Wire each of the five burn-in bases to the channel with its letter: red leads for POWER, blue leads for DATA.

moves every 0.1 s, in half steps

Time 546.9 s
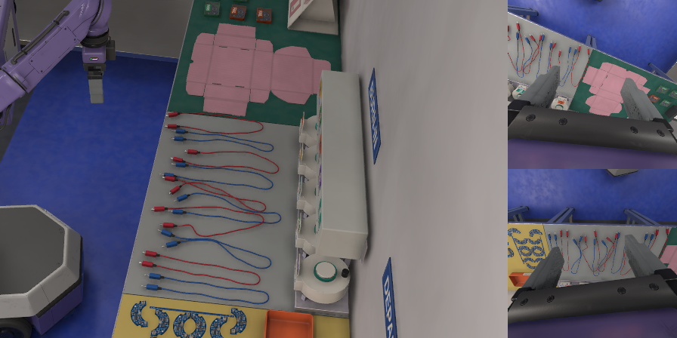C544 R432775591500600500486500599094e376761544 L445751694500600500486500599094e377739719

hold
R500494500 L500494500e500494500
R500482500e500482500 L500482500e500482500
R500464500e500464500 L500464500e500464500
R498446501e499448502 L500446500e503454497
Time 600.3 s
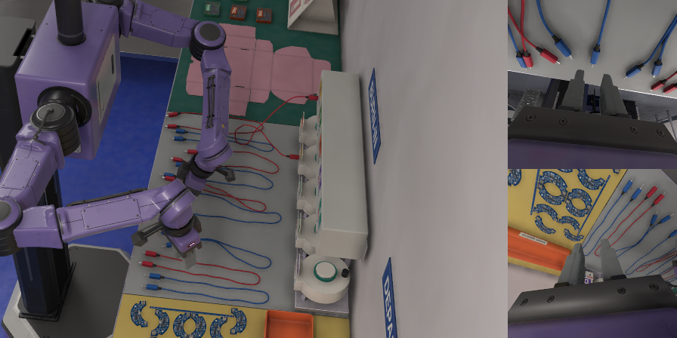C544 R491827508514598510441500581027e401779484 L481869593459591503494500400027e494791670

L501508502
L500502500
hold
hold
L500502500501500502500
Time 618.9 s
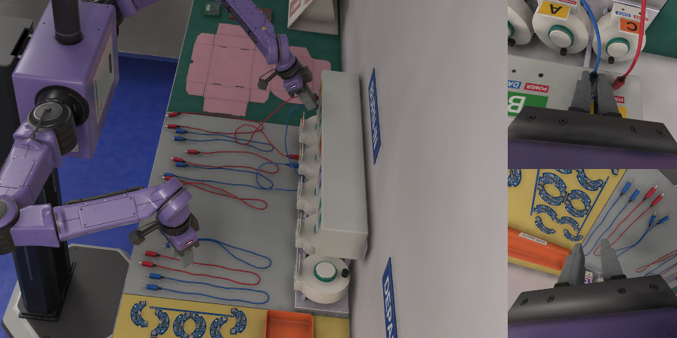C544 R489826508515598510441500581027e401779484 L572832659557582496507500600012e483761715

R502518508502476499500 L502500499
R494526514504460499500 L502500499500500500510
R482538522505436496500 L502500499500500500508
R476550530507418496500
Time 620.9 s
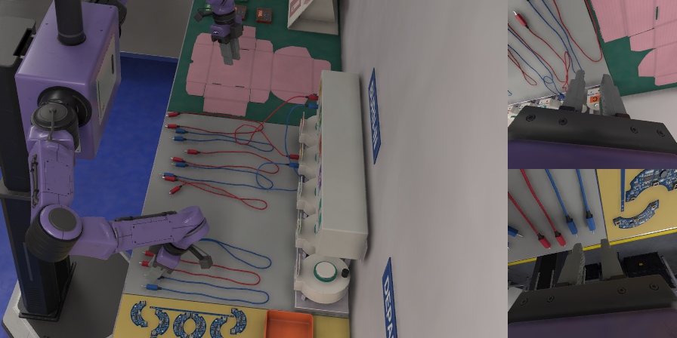C544 R469867528459591504489500401027e427782484 L511827702521597485561499580026e427786751

R500516500500494500500 L452498562511524516500e465520500
L472500538507516508500e480514497
Re498504501
R500500500 L496500507
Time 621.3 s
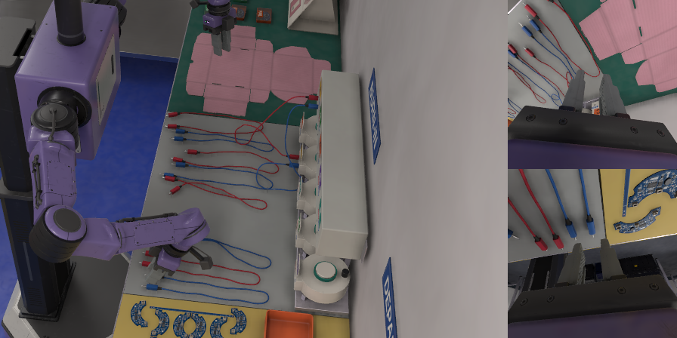C544 R469869527459591503492500400027e428782485 L505827710513598487569500572026e422790751

L499502502502500501500
hold
hold
R500502500501500502500
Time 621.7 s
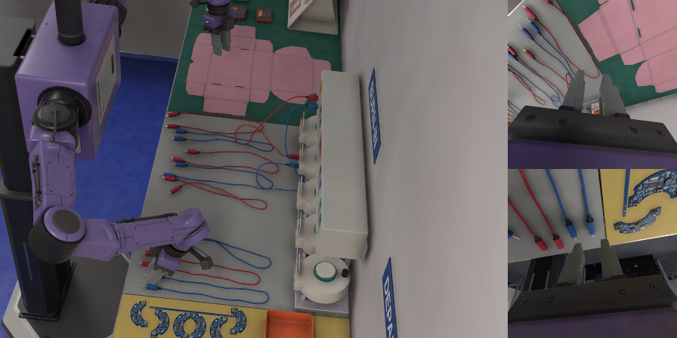C544 R469869527459591503492500400027e428783485 L505827711513599488569499572026e423790751

R502504499500500506497
R502512499500502515500
R503522497502504520500
R503534497503504524500
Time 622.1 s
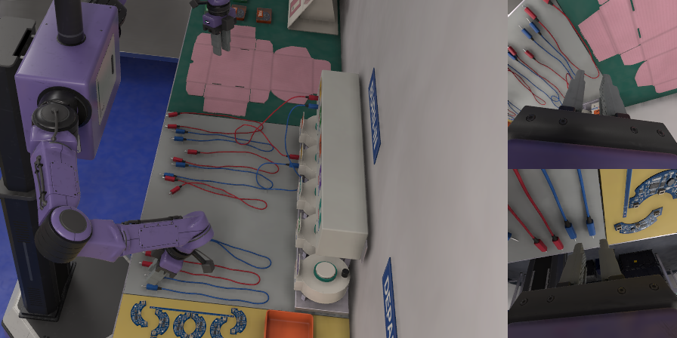C544 R469871527453588504491500400024e432784486 L505827711513599488569499572026e423790751

R505542496503504524500
R504542499501502518500
R502538499501502510500
R500526500
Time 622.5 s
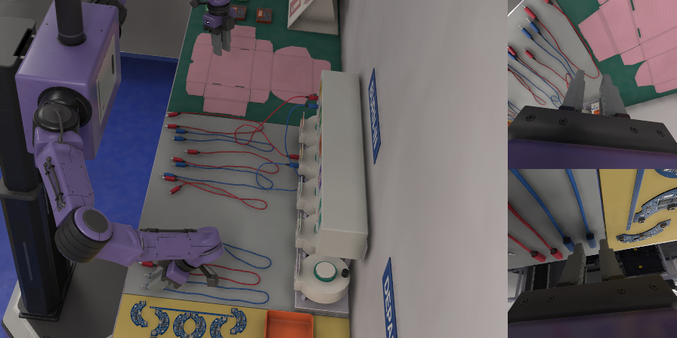C544 R470878527443582506489500401024e440787489 L505827711513599489569499572026e423790751

R500516500
R500508500500500500500
R500502500500500500476
hold
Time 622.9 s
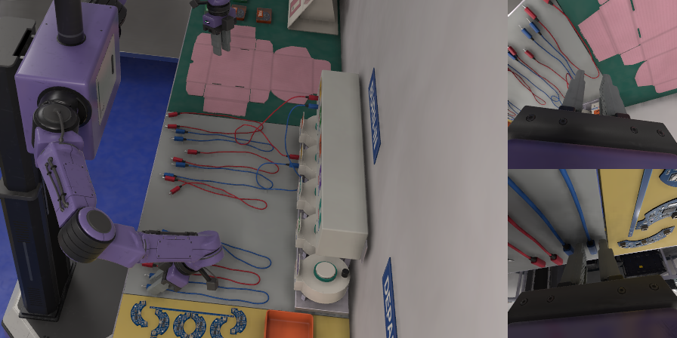C544 R470880527443582506489500401011e441787489 L505827711513599488569499572026e423790751

hold
hold
hold
R500494500
R500482500
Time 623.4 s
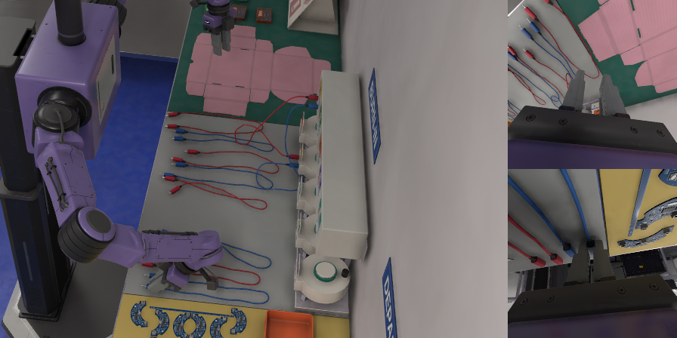C544 R470879527443582506489500401011e441787489 L505827711513599488569500572026e423790751

R501458504500502500500
R503436510500504500500
R515426523500516500500
R527430536501532502500
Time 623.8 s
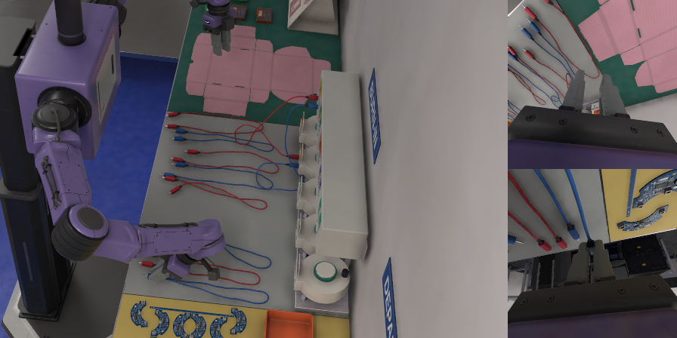C544 R471869529444582509484500401011e438784488 L505827711513599488569499572026e423790751

R548450550501558502500
R568472561501578502500
R585490568500596500500e514504506
R594498570500604500500e507510504
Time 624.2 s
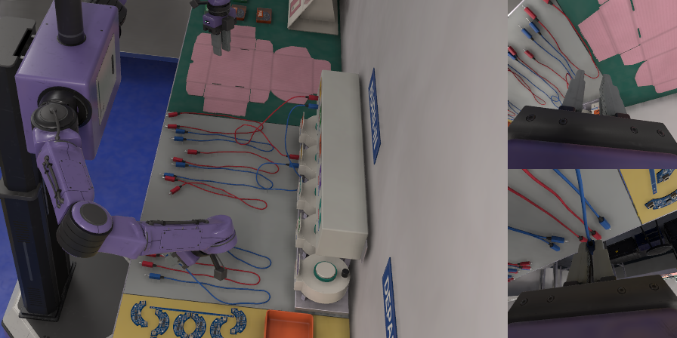C544 R483864539453582532443499418011e440782488 L505827711513599488569500572026e423790751

R600500568502608499500
R600502562501610498500
R603502553501612498500
R604502542499612498500
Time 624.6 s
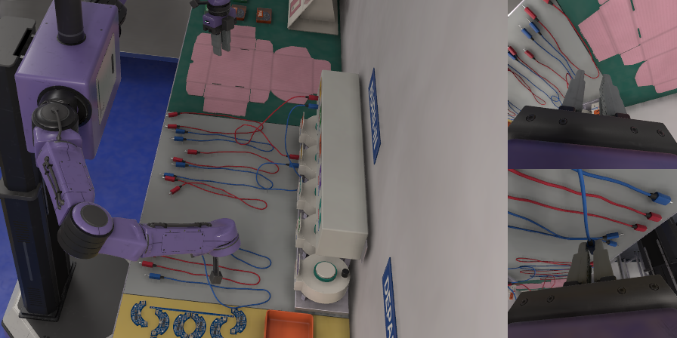C544 R497865549477582552408499460011e441783489 L505827711513599488569500572026e422789751

R605500529499612498500
R603500515499612498500
R602500499499612498500
R598500485501610498500e498494499
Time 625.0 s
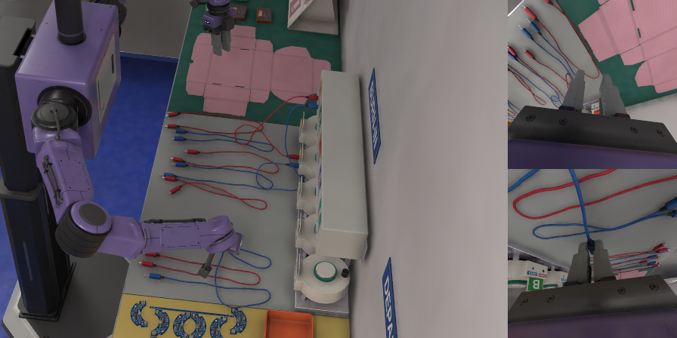C544 R515865552513582555403499524011e440782488 L505827711513599488569500572026e422789751

R596500471501606498500e507492502
R592500464501604498500e516486506
R585500456499600498500e526482511
R580498453499598498500e531488514 Le500500500
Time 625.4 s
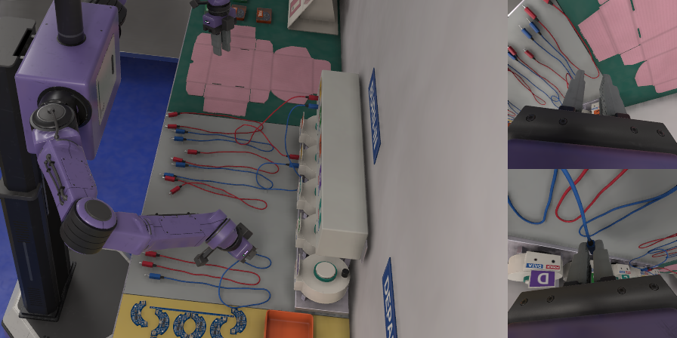C544 R532865546545582535440499580011e442780489 L505827711513599489569499572026e423790751

R570500448499596498500
R561502444499598498500
R552508443499588498500
R547516446497572497500
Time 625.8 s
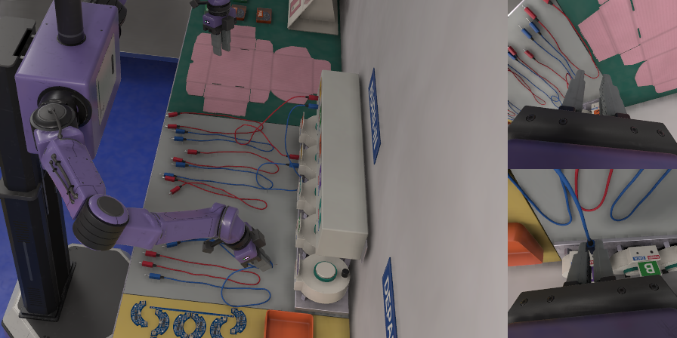C544 R542866537556582507489499599011e448780492 L505827711513599488569499572026e423790751

R537520458498550499500
R526520469498530499500
R517512480
hold
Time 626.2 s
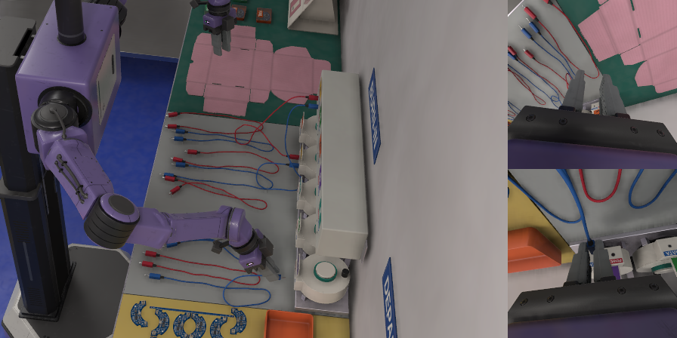C544 R546869532557582496507500600011e453782495 L505827711513599488569500572026e423790751

hold
hold
hold
R506502500
R515502500
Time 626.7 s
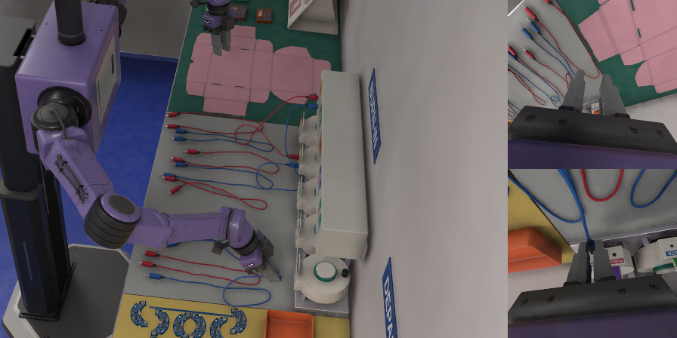C544 R547869531557582496507500600011e453782495 L505827711513599488569500572026e423790751

R522502498
R525500499
R522500498
R518498499
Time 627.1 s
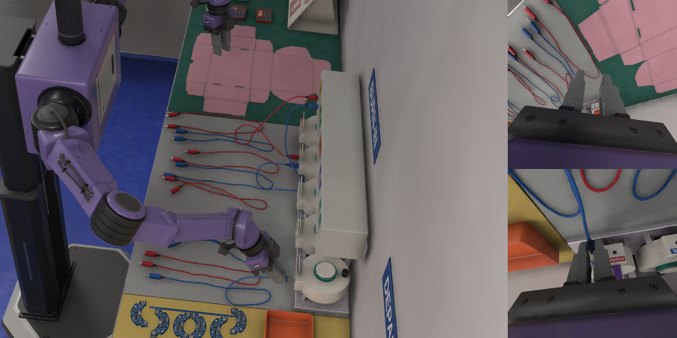C544 R551869531557582496507500600011e456782497 L505827711513599488569500572026e423790751

R522500498
R527500498
R531500499
R533498499e517510514
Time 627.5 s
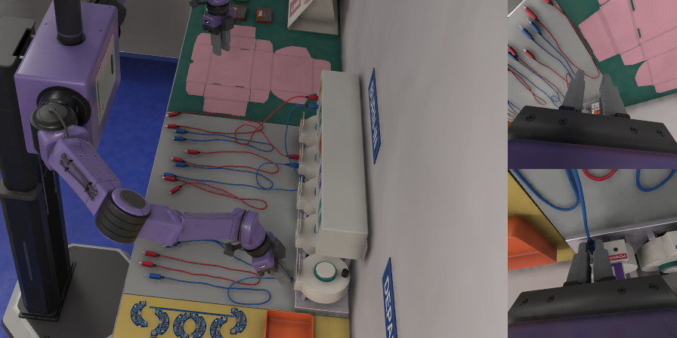C544 R554869531557582496507500600011e459782499 L504827711513598488569499572026e423790751

R535500498500500494500e512512511
R535500498500500487500
R533500499
R527500500500500494500 L504502501
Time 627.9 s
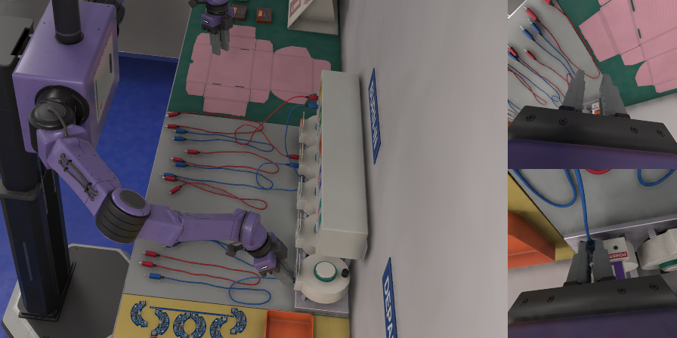C544 R555869531558581496507500600011e459784500 L504827711513598488569499572026e423789750

hold
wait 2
L508504500
hold
R525500499
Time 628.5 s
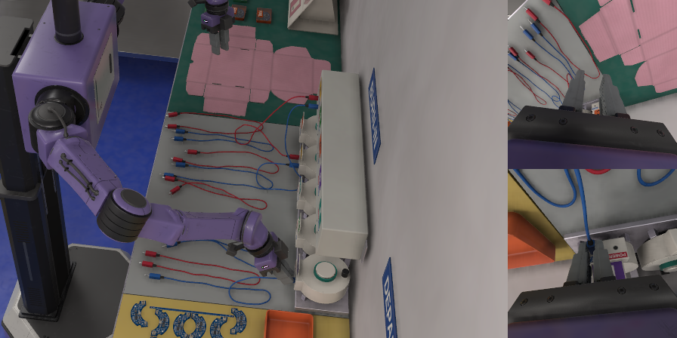C544 R555869531557582496507500600011e460783500 L503827711513598488569499572026e422790750

R514500498501500496500 L510504499
R504498499501500498500
R502498499
R502498501500500500510
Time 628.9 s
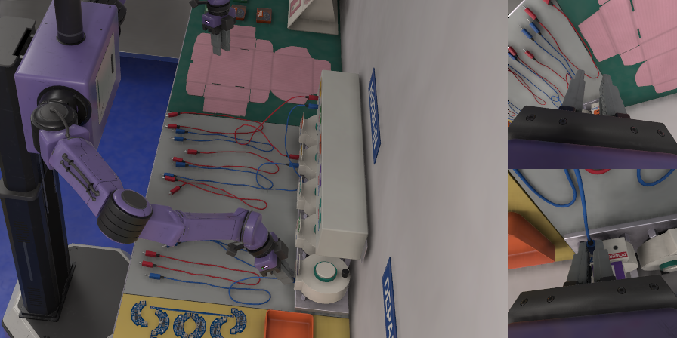C544 R555869531557582496507500600011e459783499 L505827711513599489569500572026e422789751

R502498501500500500509
R500500500 L500500500
hold
hold
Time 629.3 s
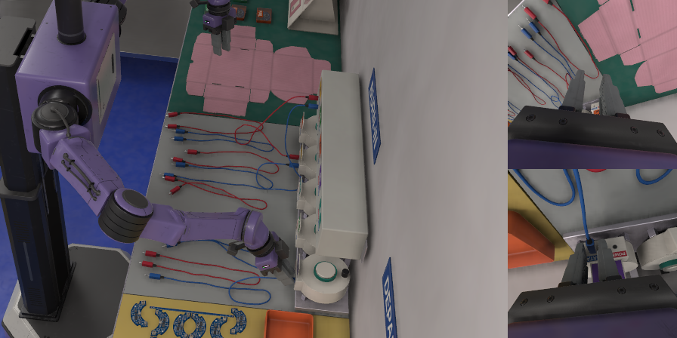C544 R556869531557582496507500600020e459783499 L505827711513599488569500572026e422789751

R499492498
R496480499
R485454500
R470434505500498500500
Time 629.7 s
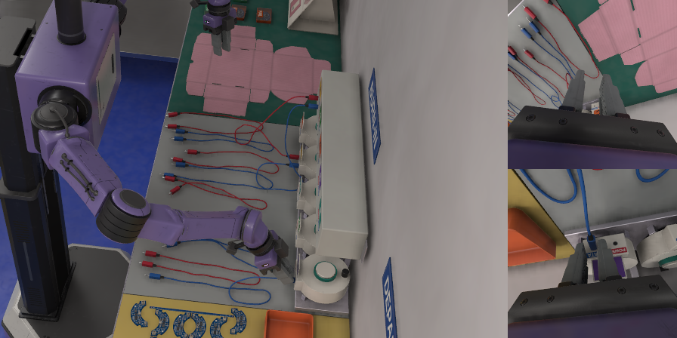C544 R555866531557582496507500600020e458782498 L505827711513599488569500572026e423789751

R448434507500492500500 L498498501
R429450509500482500500
R422476511501460502500e421496459
R420494513499440504500
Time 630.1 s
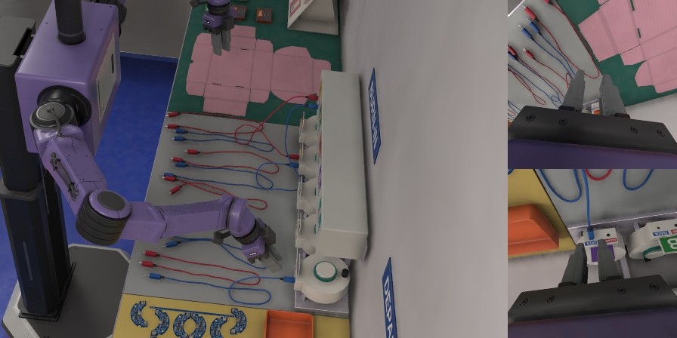C544 R545857532557582501498500600020e448778492 L505827711513599488569500572026e422789751

R419506514500418506500
R415508515498406507500
R409510517497398505500
R403512518497392505504
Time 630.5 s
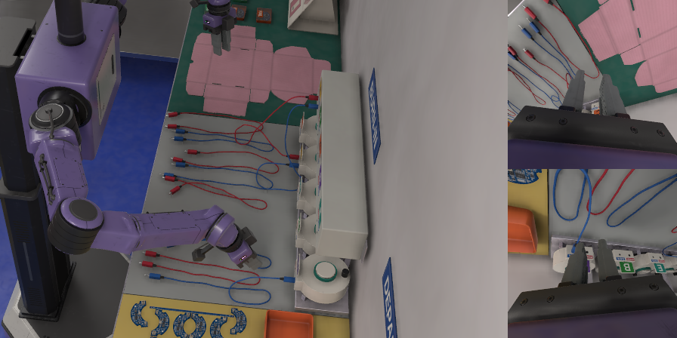C544 R531858534547584526450501587020e435778486 L505827711513599488569500572026e423790751

R399512518497390505500
R396512514497386505500
R393512513495384504500
R390512510495384504500
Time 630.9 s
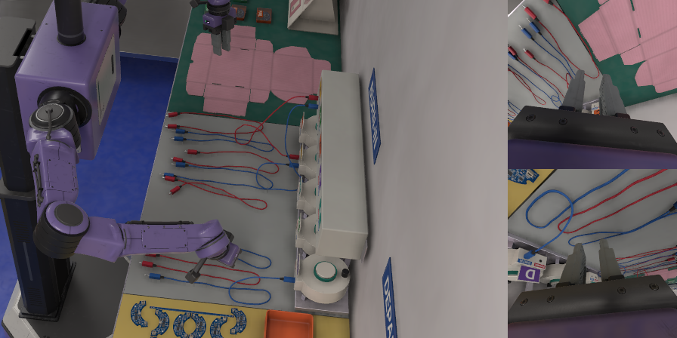C544 R516860537524586545412501547024e430780485 L505827711513599488569500572026e423790751

R389512506494384502500
R390512504494384502503e505506503
R392512501494384500500e507508504
R393514499494384500500
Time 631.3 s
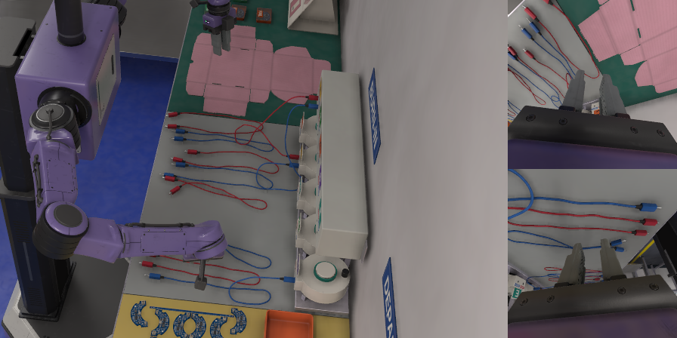C544 R495862538488588546403501474027e430780485 L505827711513599488569500572026e423790751

R394512496493384498500 L500500500
R396514495493384498500
R407512495494386495500
R421510492496390495500
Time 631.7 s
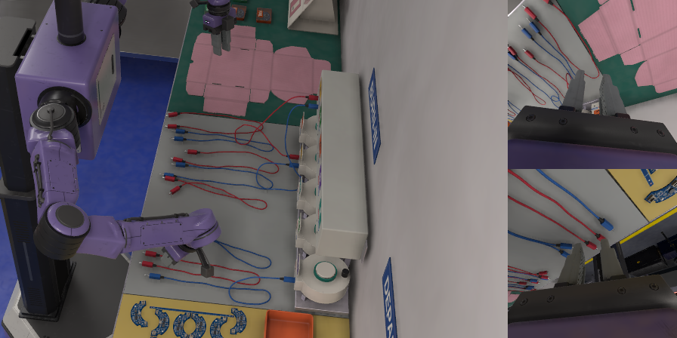C544 R478864537466590526440500420027e430781485 L505827711513599488569500572026e423790751

R441514491497404497500
R462522492497424497500
R482528495498450499500
R493526498499472498500
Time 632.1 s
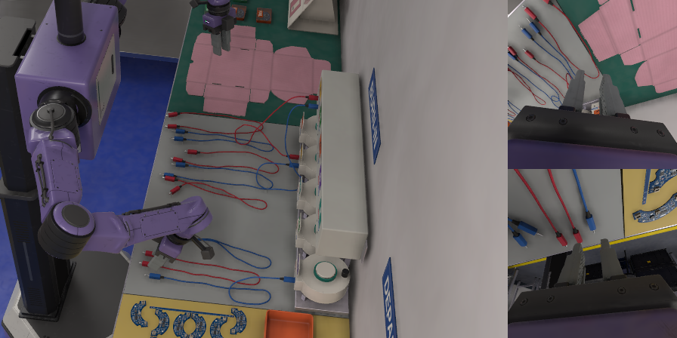C544 R470867536460591506484500401027e433781486 L505827711513599488569500572026e423790751

R498518499
R498510499500496500500
R499504498
hold
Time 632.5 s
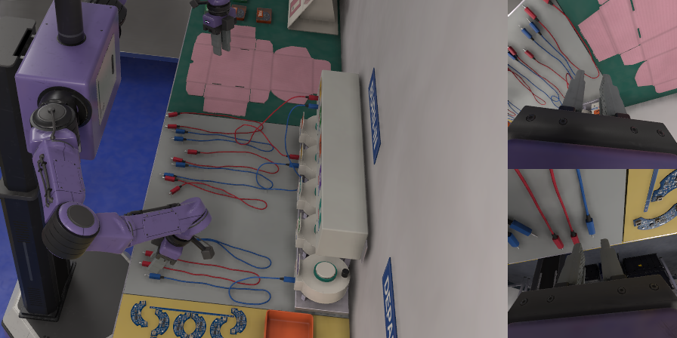C544 R470869536460591504490500401027e434781486 L505827711513599488569500572026e422790751

hold
R502502501501500502500
R502504499502500506497
R502514499502500514500e526510509
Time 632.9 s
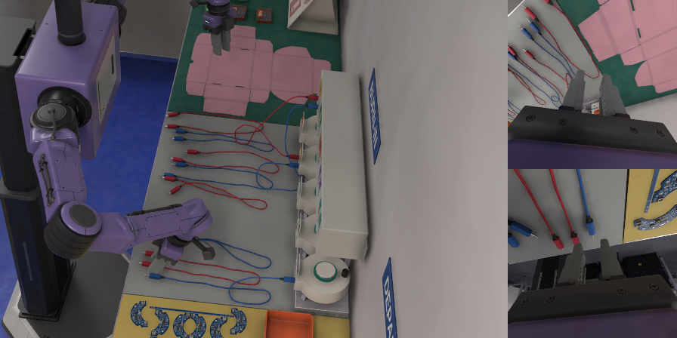C544 R470870536458591504490500401024e435781486 L505827711513599488569500572026e422790751

R504522499502502522496
R504534501504502526500
R506542500503502524500
R504542499501500518500
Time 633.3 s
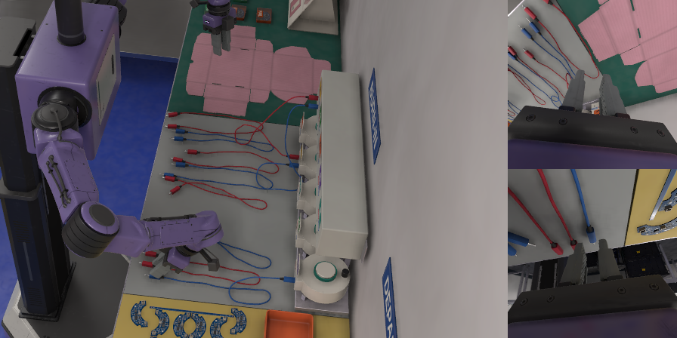C544 R471876536445584506489500401022e443784490 L505827711513599488569499572026e422790751

R502538499
R501526498
R499516498
hold
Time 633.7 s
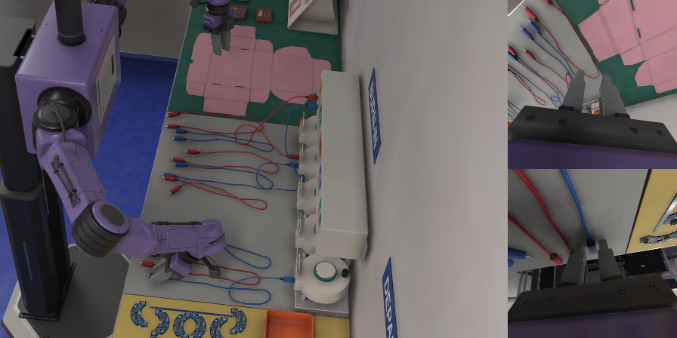C544 R471880536443582506489500401022e447786492 L505827711513599488569499572026e423790751

R500502500500500500478
hold
hold
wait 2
R500494500
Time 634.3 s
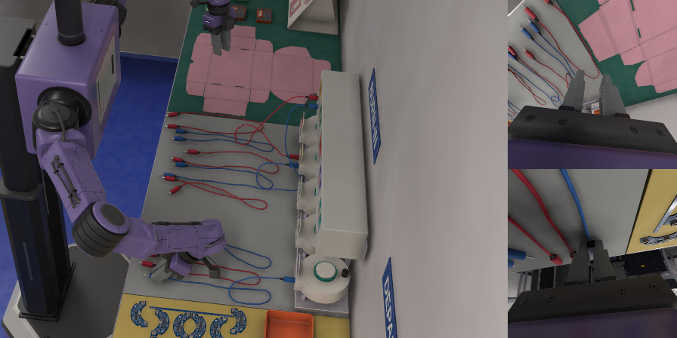C544 R471880536443582506489500401011e448786492 L505827711513599488569500572026e423790751

R500484500
R500456500
R501428502500502500500
R508396506500510500500
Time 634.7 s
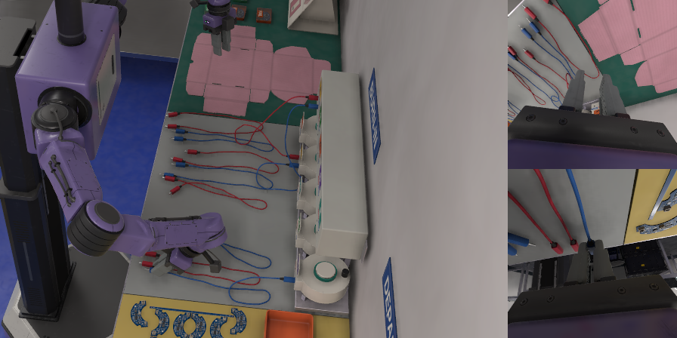C544 R471872536443582506489500401011e445783491 L505827711513599488569500572026e423790751

R518380511500520500500e466464483
R538380524501542502500e471470488
R560394539501564502500
R582420551501588502500
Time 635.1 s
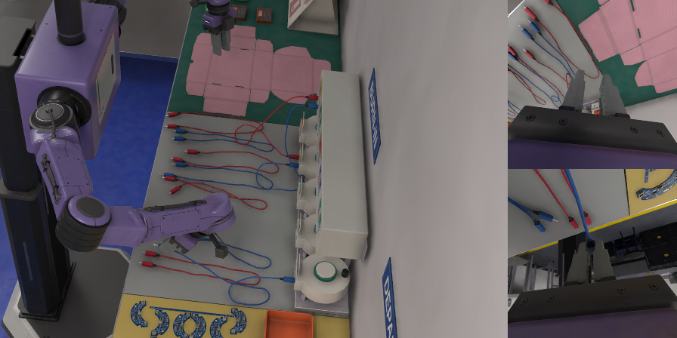C544 R478853540447582521464500407011e440778488 L505827711513599488569500572026e423790751

R599442558501602502500
R608460562502610501500
R614468560502614499500
R615470557502614499500
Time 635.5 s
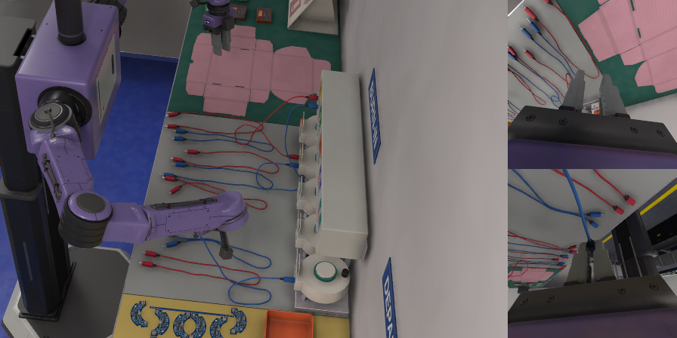C544 R496846550469582548416499446011e441775489 L505827711513599488569500572026e422790751

R619470554499616498500
R618470552499614498500e500496500
R618472552499614498500
R619472548501614498500
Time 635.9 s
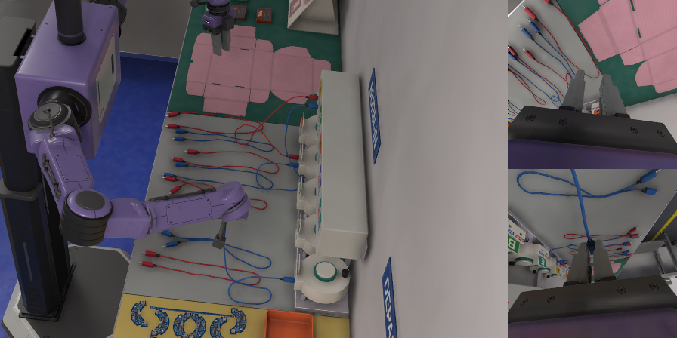C544 R515841559504582556400499509011e442774489 L505827711513599488569499572026e422790751

R618470546501616498500
R617470542501616498500
R613468543501614498500
R606470541501608498500e581388582
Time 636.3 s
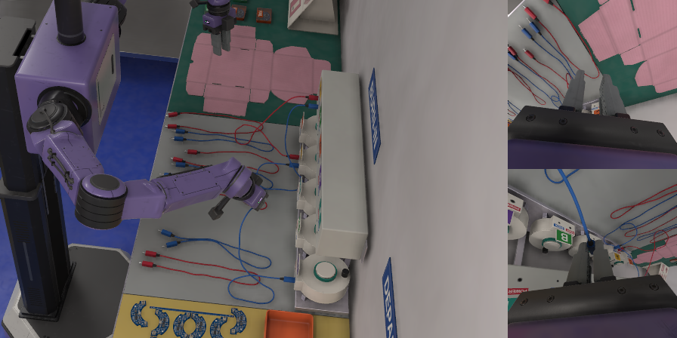C544 R535836566539582542428499569011e449766493 L505827711513599489569499572026e422790751

R600472535499604498500e587374610
R588476524499602498500e581382624
R578478516498602499500e573414626
R566482510499590496500e560446611
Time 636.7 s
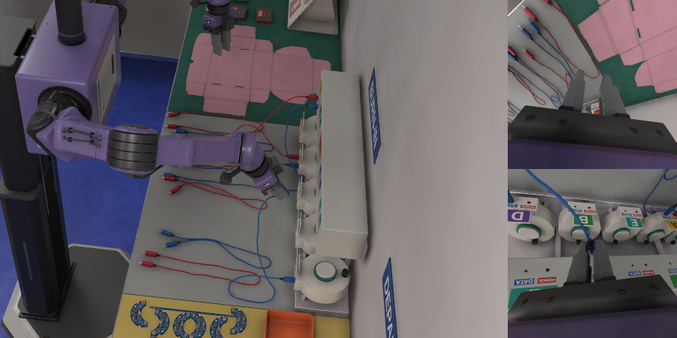C544 R549833570555583513478499598011e463748512 L505827711513599489569499572026e423790751

R559488503499572496500e551472593
R548494498499548498500e536490564
R535498498500528500500
R520498498
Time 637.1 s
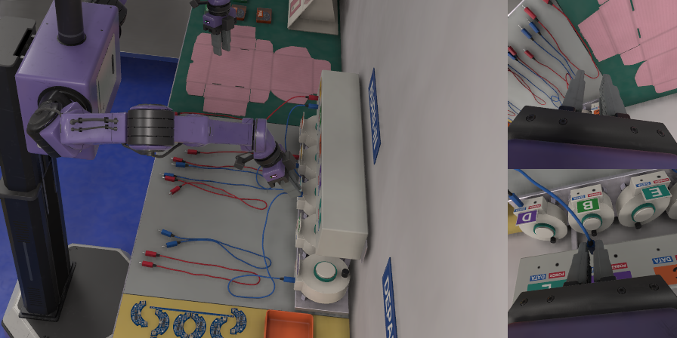C544 R557832570557582497506500600011e470745525 L505827711513599488569500572026e423790751

hold
hold
hold
hold
R508502498
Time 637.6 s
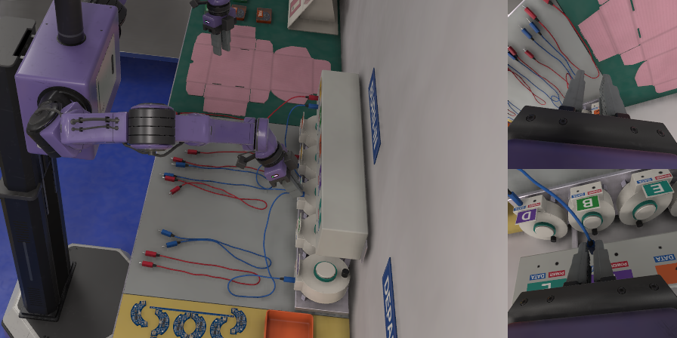C544 R558831570557582496507500600011e470745526 L505827711513599488569500572026e422790751

R514502498
R520502498
R522500498
R522500498
